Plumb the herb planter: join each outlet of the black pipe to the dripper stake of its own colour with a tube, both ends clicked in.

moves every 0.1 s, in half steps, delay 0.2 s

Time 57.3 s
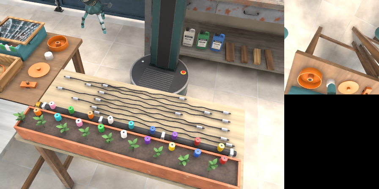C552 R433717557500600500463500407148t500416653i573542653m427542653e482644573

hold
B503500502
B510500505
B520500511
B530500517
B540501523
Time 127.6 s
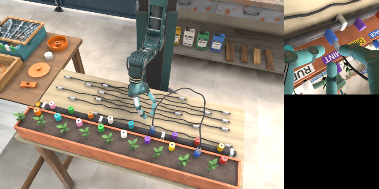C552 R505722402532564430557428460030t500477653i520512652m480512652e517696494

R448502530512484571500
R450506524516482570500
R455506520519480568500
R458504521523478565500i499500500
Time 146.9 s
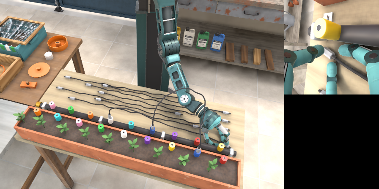C552 R590743376552565445455576547029t500477652i520511653m480511653e533689472

hold
hold
R513500498500508500500
R524504495500514500500
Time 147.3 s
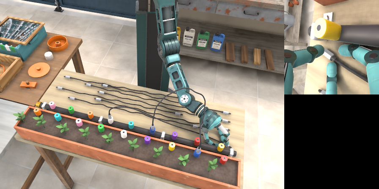C552 R590743376552565445455576547029t500477652i520511653m480511652e533689472

R519504499500510500500
R507504500500504500500t500502500i498499500m502499500
Rt500504499i495497498m504498499
R498504501t500513494i483490491m516491492
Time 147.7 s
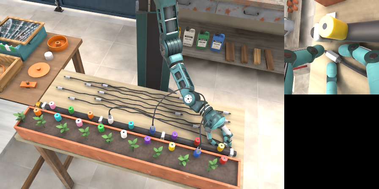C552 R594743376548565441459576550029t500477652i519511652m481511652e536688472

Rt500526486i469482478m531482478
R500502500t500527483i468481473m533481473
R500502500t500517489
R500502500t500510495i468481472m532482473
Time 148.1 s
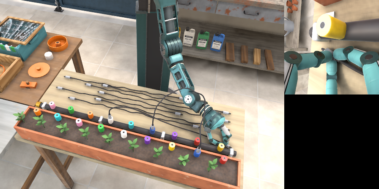C552 R593744376548565441459576550002t500497643i510506649m489506649e536688472

Rt500509495i467481471m532481472
Rt500510493i467481469m533481470
Rt500512491i465480466m535480467
Rt500513491i464479465m536480466
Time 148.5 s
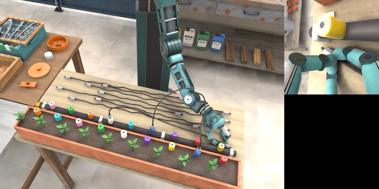C552 R593744376548565441459576550000t500501642i510506650m490506650e536688472

Ri463479464m536479465
Rt500514490i462478463m537479464
R500500500t500515489i462478461m538478462
R500484503t500516488i461477459m539478460
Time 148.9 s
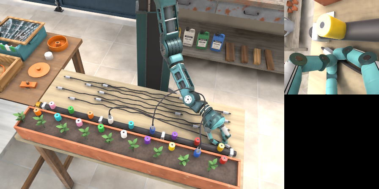C552 R593744376548565441459576550000t500501642i510506650m490506650e536688472

R494468509t500517486i460477457m539477458
R470470534t500518486i459477456m540477457
R447484566498500501500t500518485i459476454m541477455
R453488598494494505500
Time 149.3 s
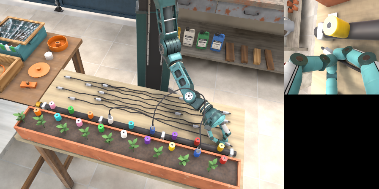C552 R592740377548565441459576550000t500502643i510506651m490506650e535690475

R474482618485488511500t500520484i458476452m542476453
R491470610471476521500t500520483i457475451m542476452
R497454591460464529500t500521482i457475449m542475450
R488434578455456533500t500521481i456475447m543475448
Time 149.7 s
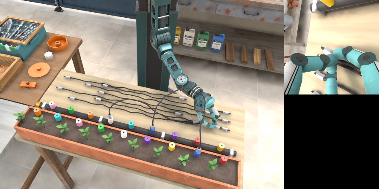C552 R584736399548564439451576542000t500502643i510506651m490506651e525696498

R472418574457454533500
R454406563463460534500
R436398551469466535500
R418398537475476540500
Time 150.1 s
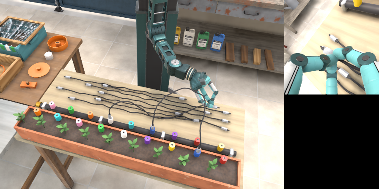C552 R581721416552557436426567499000t500502643i510506651m490506651e519696515

R404406521480488547500
R390422501486500552500
R380438481488510555500
R377458460494520554500
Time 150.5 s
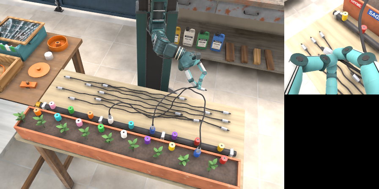C552 R562700424542561433410538478000t500502643i510506651m490506651e521695521

R377474443499526553500
R383486427502526550500
R386490415506526550500
R392496406514528547500
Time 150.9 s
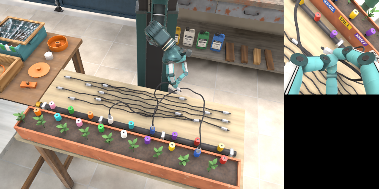C552 R535693416506569428400500492000t500502643i510506651m490506651e522697507

R398500401520528545500
R404504399525526544500
R409506398527524544500
R417510407531520542500
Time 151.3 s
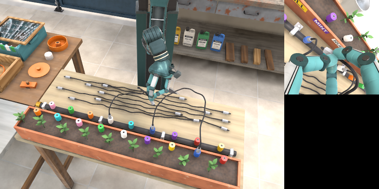C552 R510693397468573439406467509000t500502643i510506651m490506651e518693482

R430512420531514539500
R445516434527506534500
R460522448523502528500
R475534466516498518500
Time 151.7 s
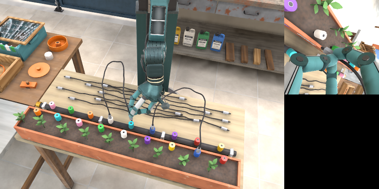C552 R492696380440570462422438510000t500502643i510506651m490506651e517683459

R488540479509496509500
R496528491
hold
R500500500500500500500
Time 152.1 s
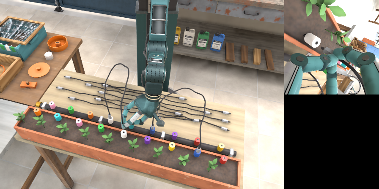C552 R486703374432567469429429503000t500502643i510506651m490506651e518678452

hold
R502500499
hold
hold
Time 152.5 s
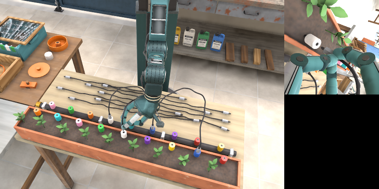C552 R486703373432566469430429503000t500502643i510506651m490506651e518678452

R500508500501500504500
R502516499502500506500
R502518499
R500516500
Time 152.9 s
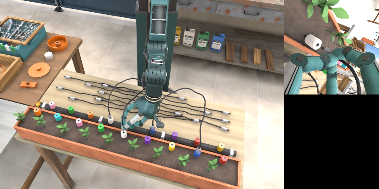C552 R486704373431565470431428503000t500502643i510506651m490506651e518678452

R501514502
R501512502
R501514502
R502518503
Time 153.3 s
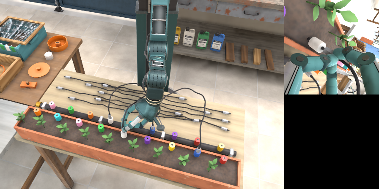C552 R486707373430565470432427503000t500502643i510506651m490506651e518678453

R504522502
R504526502
R502530503
R502532503
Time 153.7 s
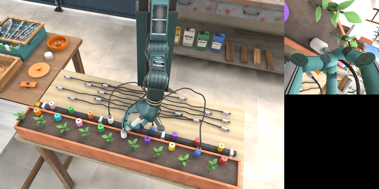C552 R487708373429564469432427504000t500502643i510506651m490506651e519679454

R502528503
hold
hold
hold
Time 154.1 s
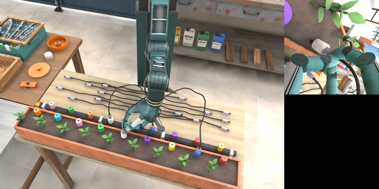C552 R487710373429563469433426504001t500503642i510506651m490506651e519679455

hold
hold
R501512502503500498500
R502500499502500499500t500514489i462478461m538478462
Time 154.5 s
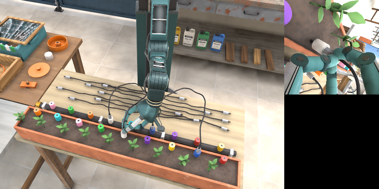C552 R487710373429563469433426504001t500503642i510506651m490506651e519679455

R503498500500500500500t500494503i484491488m516491488
R511494505t500477509i506503500m494503500
R535486517t500475510i510506502m490506502
R561474530t500481507i511507502m488507502
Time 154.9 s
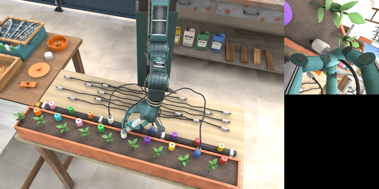C552 R487710373429563469433426504000t500500643i510506651m490506651e519680455

R574452530496490508500i507504502m493504502
R573432526491480519500i502501500
R547424530491468531500m501500500
R511424536495458544500
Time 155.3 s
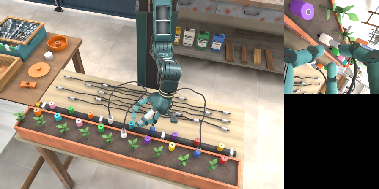C552 R500701379428559463436423502030t500477652i520512653m479512652e524682458

R483434542503458552500
R467448546508462556500
R455464550517464557500
R448480550524468557500
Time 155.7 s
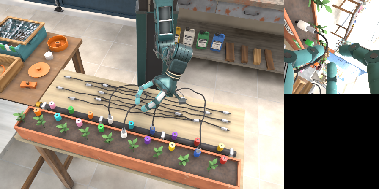C552 R502685386427535441465407488030t500477652i520511652m480512652e528688468

R445494550533474555500
R442502550536476553500
R441510548542478551500
R441516548545480549500
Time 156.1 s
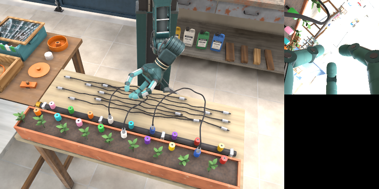C552 R491681397432520430510407465029t500477652i520511652m480512652e525693482

R442518547548482546500
R442520547550484545500
R446524544552486541500
R449526545554488540500
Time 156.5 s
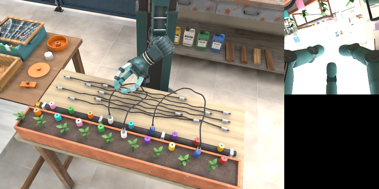C552 R478684408436522426546434441029t500477652i520511652m480512652e522696494

R450528544557488538500
R452530542557488535500
R453532541558488532500
R455534540560490531500
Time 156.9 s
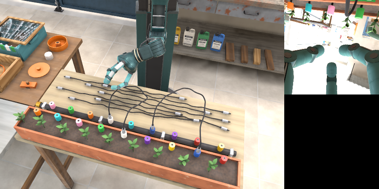C552 R467690418436534431566478428029t500477652i520511652m480512652e521697502

R458536538561490530500
R461540535562488527500
R462546533562488524500
R462550533564488523500
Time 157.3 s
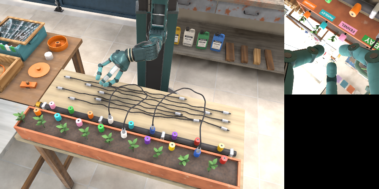C552 R457698427432548444572526435029t500477652i520511652m480512652e522697508

R462552530564488520500
R462556530565486517500
R461562528563486516500
R458566528562486514500
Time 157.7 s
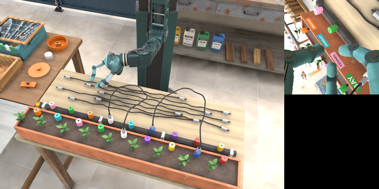C552 R449710434429560464570562464029t500477652i520511652m480512652e523697510

R454568521555488512500
R449568515544488510500
R452558505526492506500
R459542498
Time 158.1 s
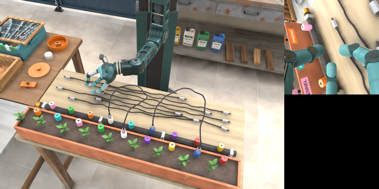C552 R439724440425565485565576502029t500477652i520511652m480512652e523697509

R475522496
hold
hold
hold
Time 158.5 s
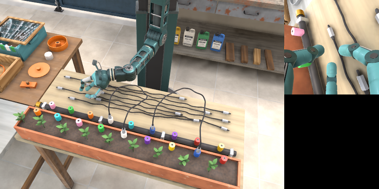C552 R432732441425565489564576510029t500477652i520511652m480512652e521697504

hold
hold
R456522497500496500500
R417542498500494500500
R420546496
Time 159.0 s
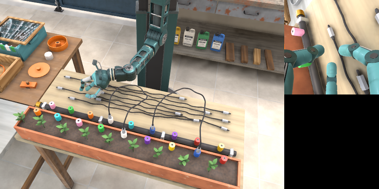C552 R432732441425565488564576510029t500477652i520511652m480512652e521697504

R445540493500498500500
R467528492500498500500
R482518496
R492508499
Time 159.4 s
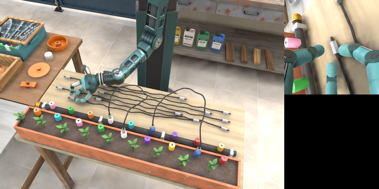C552 R417741440425565486564576512029t500477652i520511652m480512652e513696496

Rt500503500i498499500m502499500
R498504501t500504498i495497498m505497498
Rt500514494i484491491m517490491
R500504500t500526486i469482478m531482478
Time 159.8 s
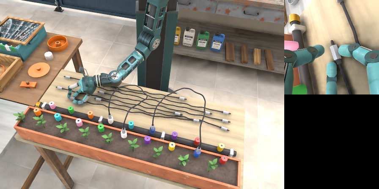C552 R414743439425565486564576512028t500478652i519511652m481511652e511695494

R502504499t500527483i468481473m532482473
Rt500518488i468481473m531482473
R500502497t500512493i467481471m533481471
Ri466480469m534481469
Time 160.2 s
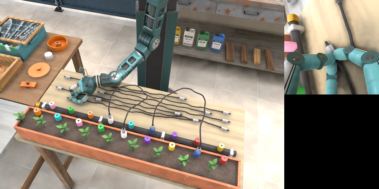C552 R414744440425565486564576512000t500500642i511506648m490506648e511695494

R499502498t500512492i465480467m535480467
Rt500513490i464479465m536479465
Rt500514489i463479463m537479463
Rt500515489i462478462m538478462
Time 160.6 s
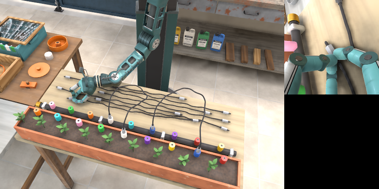C552 R414744439425565486564576512001t500502642i511506650m490506650e510695494

Ri462478461m538478461
Rt500516488i461477459m539477459
Rt500517486i460477457m540477457
hold
Rt500518485i459476454m541476454
hold
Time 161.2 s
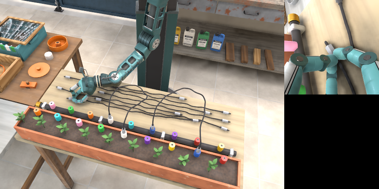C552 R414744439425565486564576512001t500502642i510506650m490506650e510695494

R500488500t500519484i458476452m542476452
R500462500i458476451m542476451
R497434500496502498500t500520483i457475450m543475450
R492418499490506497500t500520482i457475448m543475448
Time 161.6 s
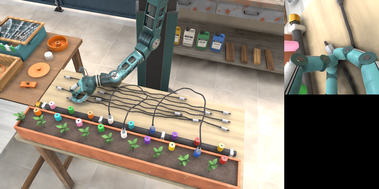C552 R414742439425565486564576512001t500503642i510506650m490506650e511695494

R482418496477516489500
R470426490462526478500
R463442483453532470500
R461456481453534465500
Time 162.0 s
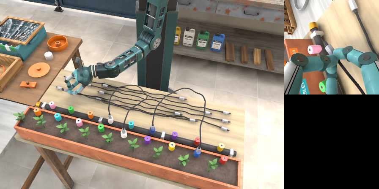C552 R412725439428568484569572497001t500503642i510506651m490506651e512695496

R461464481453534462500
R464470481453534460500
R467474482455532458500
R467476482455530456500
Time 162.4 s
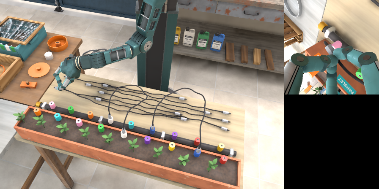C552 R403716435442577474578544456001t500503642i510506651m490506651e501692487

R470482482459528453500
R473488483459526451500
R475494483461524449500
R479500485461524449500
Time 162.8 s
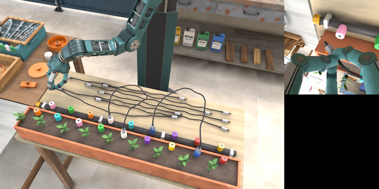C552 R397712430461582458573500431001t500503642i510506651m490506651e486684480

R485504486462524448500
R489508488462524448500
R493512490466524450500
R495518494471522457500
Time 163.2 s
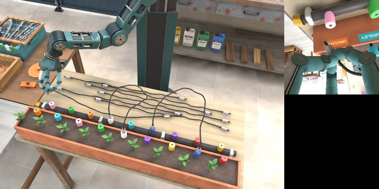C552 R394712426482577439550454427001t500503642i510506651m490506651e472675479

R496526495479518468500
R500538497490510483500
R502534499497504492500
hold
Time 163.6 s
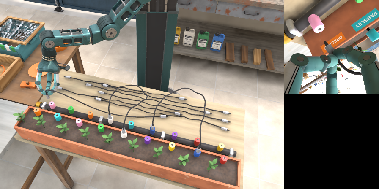C552 R393717425492567427523430433001t500503642i510506651m490506651e463668481

hold
R500502500498500501500
R500510500493500497500
R500518503489500495500
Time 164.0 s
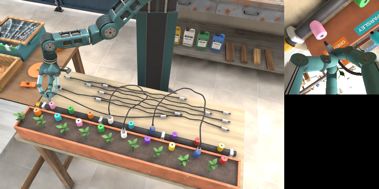C552 R393720424492567426521429433001t500503642i510506651m490506651e462667481

R500518503490500497500
R501514502
R500512500
R500512500
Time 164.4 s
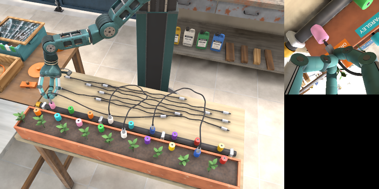C552 R393723425494562422519424438001t500503642i510506651m490506651e461667483

R501512502
R502516503t500519483
R502520503
R502526503
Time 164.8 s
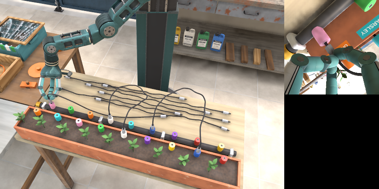C552 R393725425493561421520424439002t500504641i510506651m490506651e461666483

R501524504t500517484
R504528505t500498504
R504534505t500494509
hold
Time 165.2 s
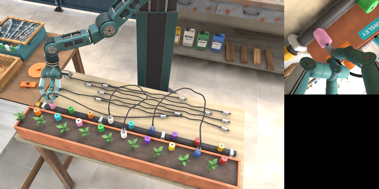C552 R393726425493561421520423439013t500522626i510506650m490506650e461666483

Rt500500501
Rt500503498i457475449
R496504498500500500500t500502497
Rt500501499
